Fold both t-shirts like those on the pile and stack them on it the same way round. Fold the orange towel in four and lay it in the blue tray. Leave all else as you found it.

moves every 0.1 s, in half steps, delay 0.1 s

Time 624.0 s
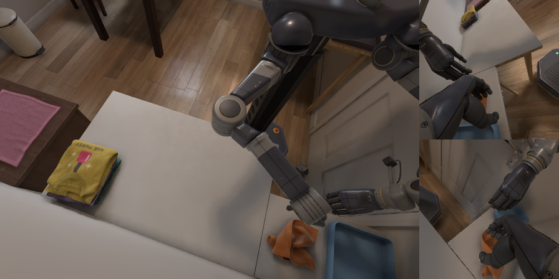C566 R590674261487599500599513491044t515517624i521577625m504576625r487577622l473579610e523618320 L629676270516599500599484503043t515482624i521424625m504424625r487424622l473421609e702618321

R524508449497534494500m500501500 L496510471498488507500
R525510450497534494500 L493514471498486507500
R525510450497534494500 L493514471498486507500t500501500i500499500m500499500r500499500l500499500
R524512449497534494500e531502483 L493516471498486507500
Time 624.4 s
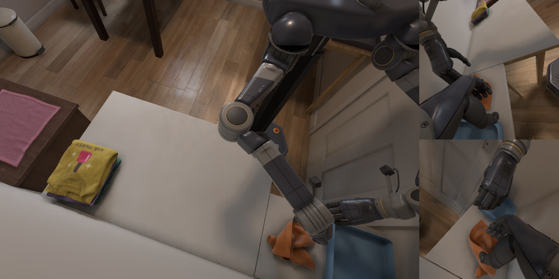C566 R595676249492600502594508466045t515517624i521577625m504577625r487577622l473579610e528620316 L628679263510599502599489512043t515482624i521424625m504424625r487424622l473421609e699621320

R525514447497534494500e533502483 L493520471497486506500
R527514446496534496500e539504481 L493522471497486506500
R527518446496534496500e543506479 L493524474498486507500
R527522443496534496500 L493522471498486507500
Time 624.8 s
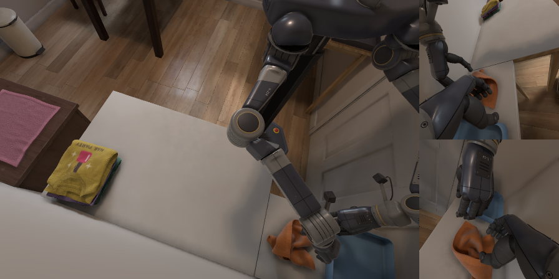C566 R601680237497600502582504442045t515517624i521577625m504577625r487577622l473579610e536620312 L626684256506600501597494523045t515483624i521423625m504423625r487423622l473421609e696625319

R528528445496534498500 L491524473498486507500
R529530443496536498500 L490524474498486507500
R528530445496532498500 L493524477497488506500e478512496
R518520467497520500500 L495514488
